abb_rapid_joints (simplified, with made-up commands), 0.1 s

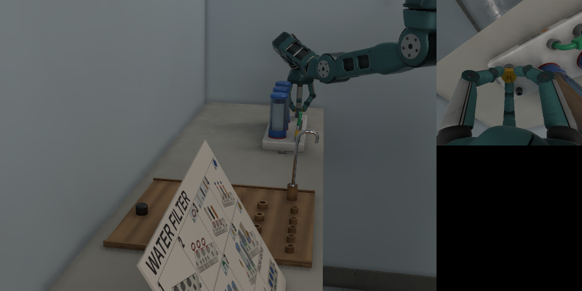R joints 36 65 41 -42 -108 -94, 504 -395 63, 0 -1 -100, 71 70 -1, 22, tips 0 -20 152, 16 9 152, -17 10 152. Torso joints 550. Base. Camera -17 1489 554, 38 -87 -31, -91 -41 1
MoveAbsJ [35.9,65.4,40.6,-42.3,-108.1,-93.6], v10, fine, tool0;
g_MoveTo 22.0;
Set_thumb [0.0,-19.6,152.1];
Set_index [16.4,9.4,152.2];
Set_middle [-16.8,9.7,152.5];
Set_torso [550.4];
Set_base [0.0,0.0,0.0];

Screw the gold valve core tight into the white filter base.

MoveAbsJ [35.9,60.6,51.4,-41.5,-104.5,-107.4], v500, fine, tool0;
g_MoveTo 24.1;
Set_thumb [0.0,-21.2,152.1];
Set_index [16.9,9.7,151.9];
Set_middle [-17.4,10.0,152.2];
Set_base [-0.1,0.0,0.0];
